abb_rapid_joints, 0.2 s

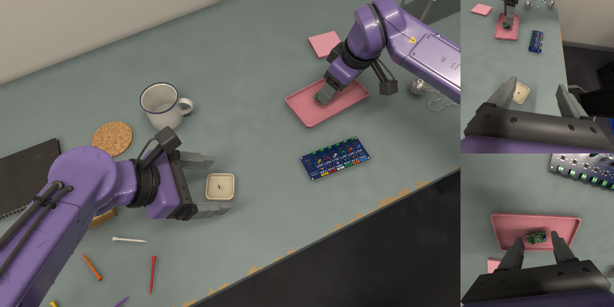R joints 62 56 127 74 40 103 150, 611 -425 847, 20 4 -98, -17 99 1, 55. L joints 123 5 35 75 36 -63 98, 539 -63 938, -18 -71 -68, -97 25 0, 80. Torso joints 674. Camera 322 0 1448, 43 -21 -88, -56 -82 -8
T_ROB_R: MoveAbsJ [61.6,56.3,126.6,74.2,39.6,103.2,149.9], vmax, fine, tool0;
T_ROB_R: g_MoveTo 54.9;
T_ROB_L: MoveAbsJ [122.9,5.0,35.1,74.9,36.3,-63.3,97.8], vmax, fine, tool0;
T_ROB_L: g_MoveTo 80.4;
Set_torso [673.5];

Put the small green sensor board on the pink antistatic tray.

T_ROB_R: MoveAbsJ [64.4,61.1,127.6,82.6,39.2,111.0,150.1], vmax, fine, tool0;
T_ROB_L: MoveAbsJ [123.1,5.1,35.1,75.0,36.3,-63.4,97.9], vmax, fine, tool0;
Set_torso [672.3];
